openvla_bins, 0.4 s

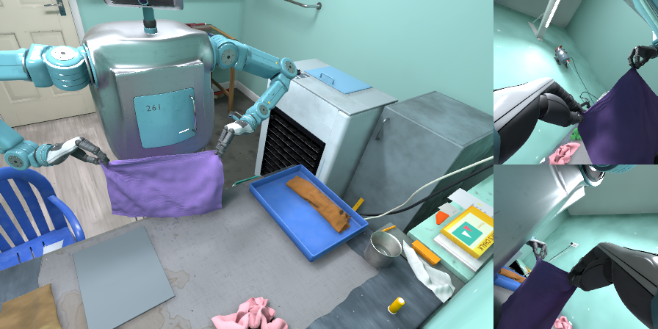R -424 -10 833, 82 46 34, 57 -61 -55, 0, tips 12 45 123, 20 50 125, 4 55 127. L -90 -40 918, -52 85 -3, 16 13 98, 0, tips 12 -41 125, 21 -48 125, 5 -50 125. Base. Camera 814, 9 -77 -64

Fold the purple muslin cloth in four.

128 144 134 128 128 128 0 128 128 128 128 128 128 128 128 128 128 147 131 128 128 128 0 128 128 128 128 128 128 128 128 128 128 128 128
